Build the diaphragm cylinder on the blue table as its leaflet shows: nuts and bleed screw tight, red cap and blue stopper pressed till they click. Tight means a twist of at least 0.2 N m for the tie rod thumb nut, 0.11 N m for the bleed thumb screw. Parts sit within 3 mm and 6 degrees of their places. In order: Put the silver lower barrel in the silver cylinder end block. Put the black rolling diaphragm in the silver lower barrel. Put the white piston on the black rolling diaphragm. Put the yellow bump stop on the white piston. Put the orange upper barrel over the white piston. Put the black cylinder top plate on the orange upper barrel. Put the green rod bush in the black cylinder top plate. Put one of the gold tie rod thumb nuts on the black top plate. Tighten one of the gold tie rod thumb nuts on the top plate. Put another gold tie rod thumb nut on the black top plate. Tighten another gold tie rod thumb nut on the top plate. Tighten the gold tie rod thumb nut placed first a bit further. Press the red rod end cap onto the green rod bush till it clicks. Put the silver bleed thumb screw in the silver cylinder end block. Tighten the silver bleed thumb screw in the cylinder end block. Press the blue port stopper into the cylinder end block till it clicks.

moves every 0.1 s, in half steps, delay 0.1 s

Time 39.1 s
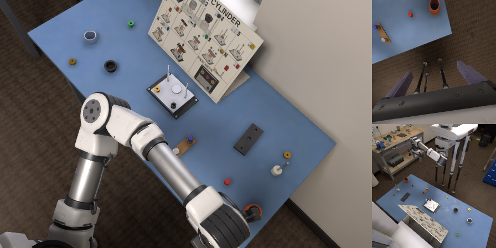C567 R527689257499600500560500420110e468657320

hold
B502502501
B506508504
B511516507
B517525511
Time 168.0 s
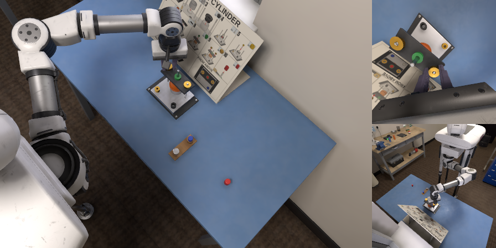C567 R503728398500600500400500497024e416665375

R502500502500612500500
R502498502502612500500
R500498500502612498500
R500500500500612500500e500528506
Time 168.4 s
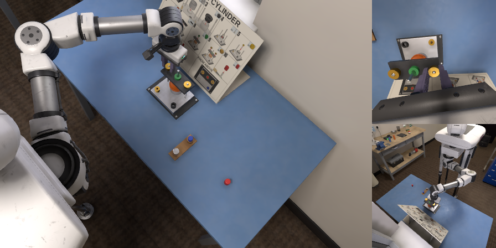C567 R504728399499600500428500570024e416670376

R500500500500612500500
R500500500500612500500
R500498500502612500500
R500498500502612500500
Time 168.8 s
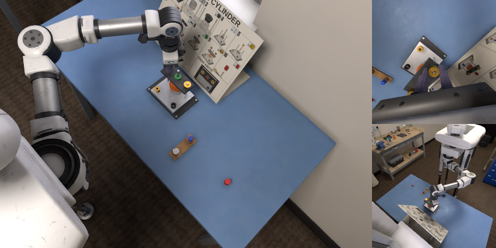C567 R504728399500600500500500600024e416674377

R500498500500612500500
R500498502500612500500
R500498502502612500500
R500498502502612500500
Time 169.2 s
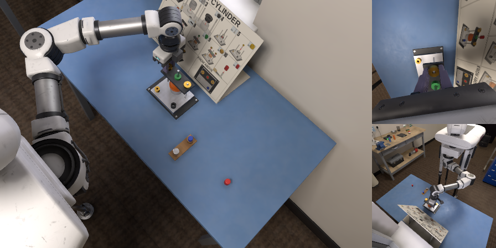C567 R504728398500600499571500570024e416678377

R500498502502612500500
R500498502502612500500
R500498502502610500500
R500498502502610500500
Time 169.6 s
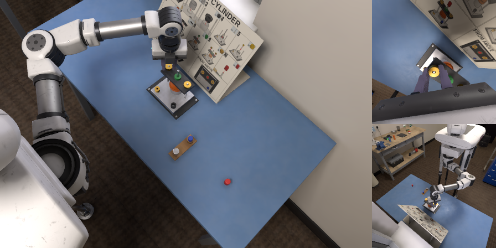C567 R504728398500600500600500498024e416680378

R500498502502612500500
R500498502502606500510
R500498502502576500508
hold
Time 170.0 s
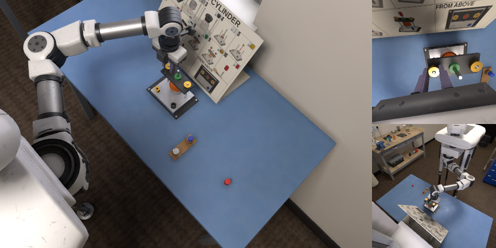C567 R504728398500600500570500428024e416682378

R500498502500472500500
R500500500500420500500
R500502500500394500500e500498500
R500500498500388498500
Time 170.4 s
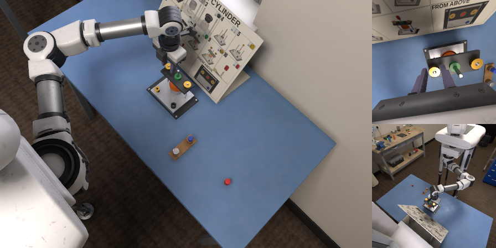C567 R504728399500600500577500436032e416681378

R500500500498388498500
R500500500498388500500
R500500500498388500500
R500500500500388500500
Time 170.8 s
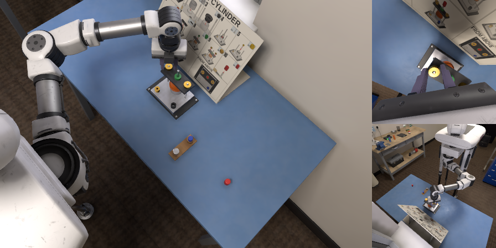C567 R504728399500600500599500510032e416680378

R500500500500388500500
R500500500500388500500
R500500500498388500500
R500500500498388498500
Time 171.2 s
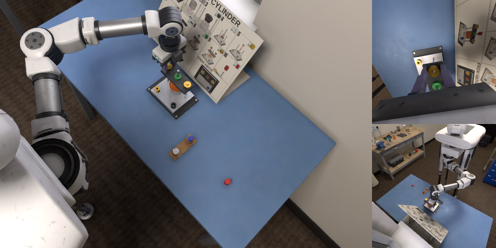C567 R504728399500600500562500578032e416677377

R500500500500388498500
R500500498500388500500
R500500498500388500500
R500500500500388500500
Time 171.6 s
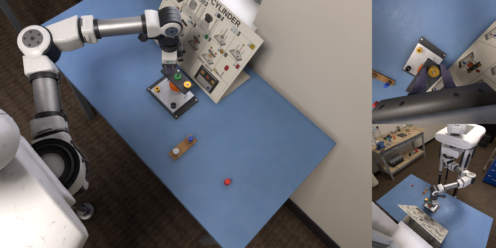C567 R504728399500600500487500599032e416673377

R500500500498388500500
R502500500498388498500e502490498
R500500500500390500500
R500500500500390500500
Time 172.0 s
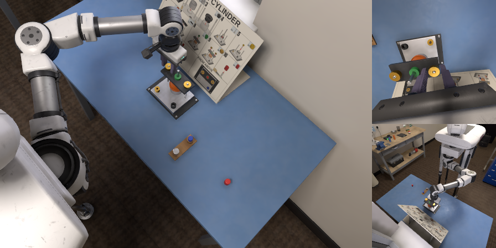C567 R504728399500600500420500560032e416670376

R500500500500388500500
R500500500500388500500
R500500500498388500500
R502500500498394498487
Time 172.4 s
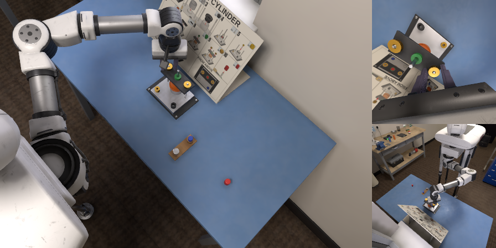C567 R503728399500600500401500485032e416665375

R500500500500424500500
hold
R500500500500530500500
R500500500500580500500
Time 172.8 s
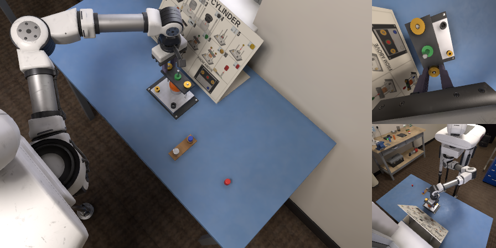C567 R503728399500600500423500437025e417661374

R500500500500606500500
R500500500502612500500
R500500502502612500500
R500500502500612500500
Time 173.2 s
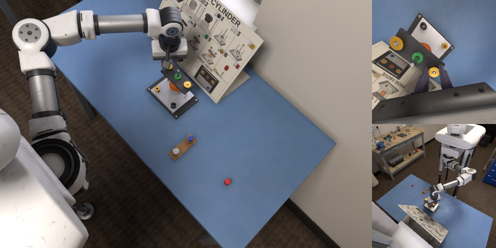C567 R503728399500600500400500497024e416666375

R500500502500612500500
R502500502500612500500e496530506
R502500502502612500500
R502500502502612500500
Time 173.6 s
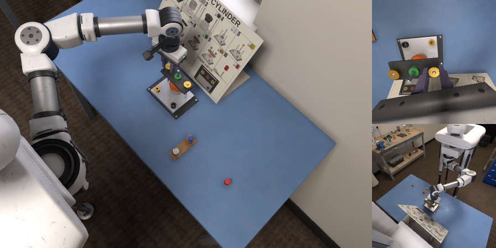C567 R503728398499600500428500569024e416671376

R502500502500612500500
R502500502500612500500
R502500502502612498500
R502500500502612498500
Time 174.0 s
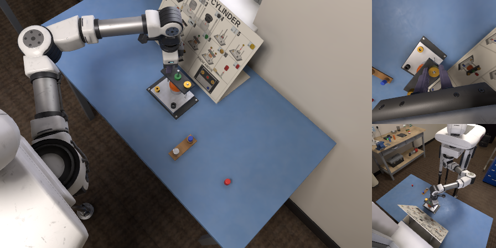C567 R503728399499600500499500600024e416675377

R500500500502612500500
R500500500502612500500
R500500500502612500500
R500500500500612500500
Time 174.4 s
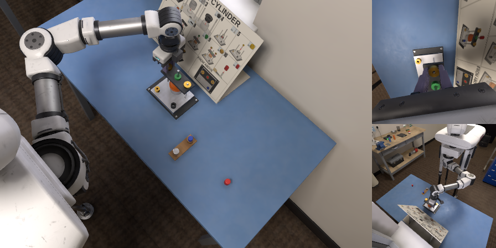C567 R503728399500600500571500570024e416678377

R500500500500612500500
R500500500502612500500
R500500500502612500500
R500500500502612500500
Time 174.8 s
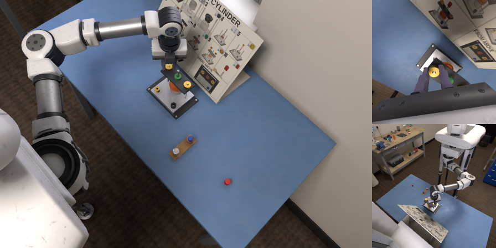C567 R504728399500600500600500498024e416680378

R500500500500612500500
R500500500502606500510
R500500500502576500508
R498500500500540500500
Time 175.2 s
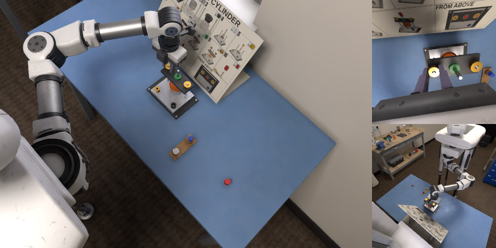C567 R504728399500600500570500428024e416682378

R498500500500514502500
hold
hold
R500500500500500500500
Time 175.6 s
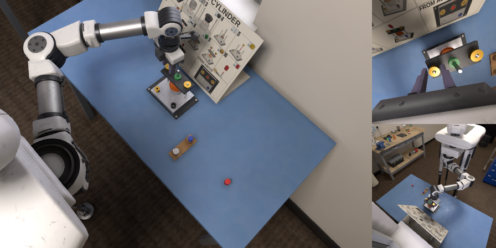C567 R503728399500600500555500417032e416682378

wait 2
R500500500500456500500e498506500
R500500500500412500500
R502500500500390498500
R502500500498388498500
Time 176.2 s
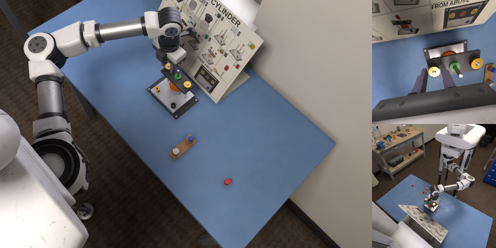C567 R503728399500600500577500436032e416683378

R500500500498388500500
R498500500498388500500
R500500500500388500500
R500500500500388500500
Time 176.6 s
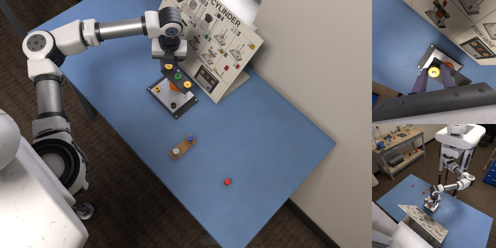C567 R504728399500600500599500510032e416680378

R502500500500388500500
R500500500498388498500
R500500500498388498500
R500500500500388500500
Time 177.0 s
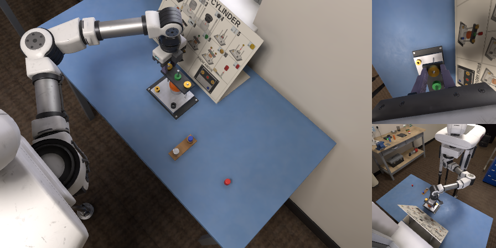C567 R504728399500600500562500579032e416677377

R500500500500390500500
R500500500500390500500
R500500500498388498500e500490498
R500500500498388498500
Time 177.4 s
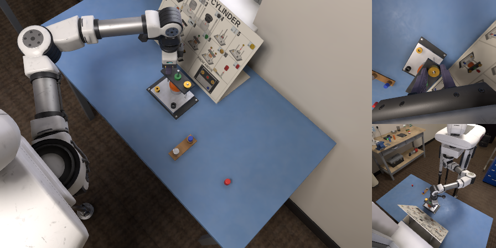C567 R504728399500600500488500599032e416674377

R500500500500388500500
R500498500500388500500
R502498498500388500500
R500500500498388500500
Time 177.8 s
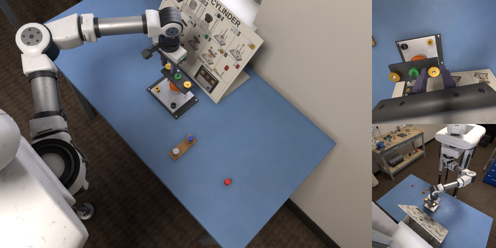C567 R504728399500600500420500560032e416670376

R500500500498388500500
R500502500500388500500e500484496
R500500500500388500500
R500500500500394500487
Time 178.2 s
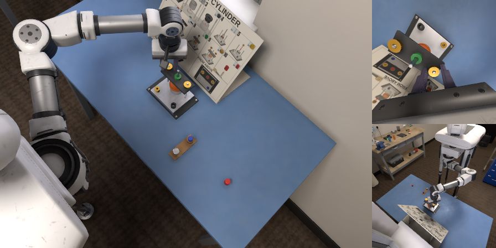C567 R504728399500600500401500485032e416666375

R500500500500426500500
R500500500500468500500
R500500500500528500500
R500500500500580500500
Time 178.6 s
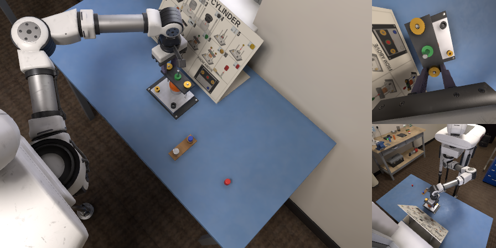C567 R504728399500600500422500437028e417663374

R500500500500608500500
R500500500500612500500
R500500500500612500500
R500500500502612500500
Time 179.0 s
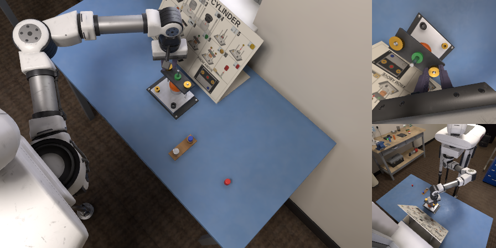C567 R503728399500600500400500497024e416667375

R500500500502612500500
R500500500500612500500
R500500500500612500500
R500500502500612500500
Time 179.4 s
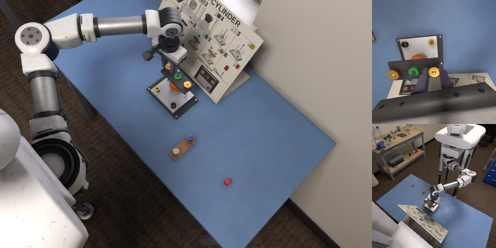C567 R503728399500600500428500570024e416671376

R500500500500612500500
R500500500502612500500
R500500500502612500500e500524504
R500500500502612500500
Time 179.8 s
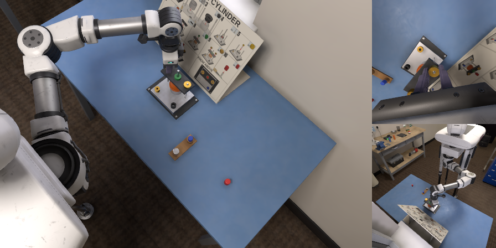C567 R503728399500600500500500600024e415674377

R500500500502612500500
R500500500502612500500
R500500500502612500500
R500500500502612500500
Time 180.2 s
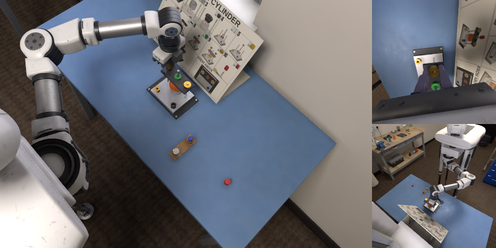C567 R504728399500600500571500570024e416678378

R500500500502612500500
R500500500502612500500
R500500500502612500500
R500500500502612500500
